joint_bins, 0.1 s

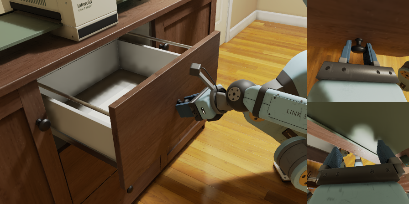R joints 82 39 -71 87 -97 103 -134, 669 -271 930, 0 0 -100, 0 -100 0, 94. L joints 45 47 -74 108 27 -25 34, 590 146 697, 62 -61 -50, -71 -71 0, 34. Torso joints 142. Camera 772 828 1186, -11 -82 -56, -99 16 -4

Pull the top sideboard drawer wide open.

128 128 128 128 128 128 128 255 124 135 130 134 126 130 129 0 128
